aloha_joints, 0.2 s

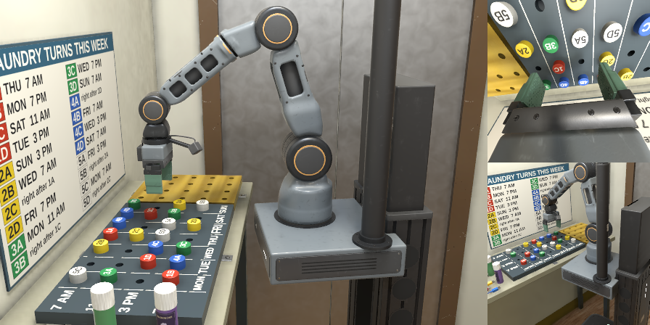R joints 3 8 120 0 52 7, 426 -21 134, 1 0 -100, 19 98 0, 91. Torso joints 540. Base. Camera 328 1158 540, -9 -95 -29, -99 10 -2
[0.058, 0.133, 2.099, 0.000, 0.902, 0.131, 0.96, 0.540, 0.000, 0.000, 0.000]

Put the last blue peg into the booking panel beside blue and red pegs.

[0.002, -0.009, 2.201, 0.003, 0.947, 0.184, 1.00, 0.540, 0.000, 0.000, 0.000]
